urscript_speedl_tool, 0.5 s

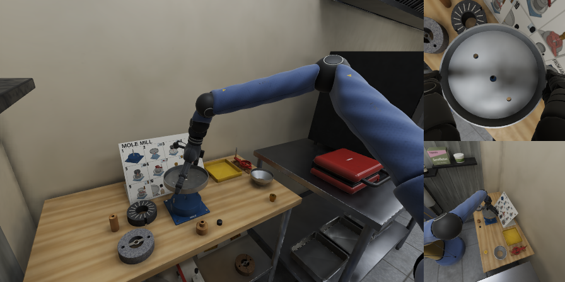R -92 498 746, -21 98 2, 18 2 98, 152, tips 0 -112 163, 15 106 168, -15 107 167. Base. Camera 666, 2 39 92, 100 -5 0

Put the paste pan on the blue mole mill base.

speedl(in_tool([-0.017, 0.000, 0.083, 0.00, 0.01, -0.01]), a=5)
rq_move(0)
set_thumb([0.000, 0.000, 0.000])
set_index([0.000, 0.000, 0.000])
set_middle([0.000, 0.000, 0.000])
set_base([0.000, 0.000, 0.000])
